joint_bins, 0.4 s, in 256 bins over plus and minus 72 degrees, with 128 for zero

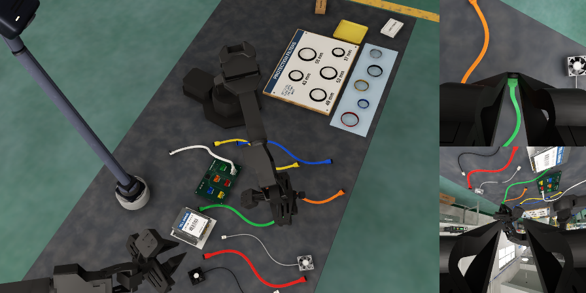R joints 45 -11 117 50 32 -63, 309 -105 237, 23 80 -56, -96 27 -1, 29. L joints 42 25 88 -24 63 -95, 462 201 67, 31 20 -93, 53 -85 0, 13. Camera 643 -286 1234, -35 40 -85, 82 57 -7

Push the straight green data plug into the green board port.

128 128 128 128 128 128 114 132 126 132 117 127 135 13
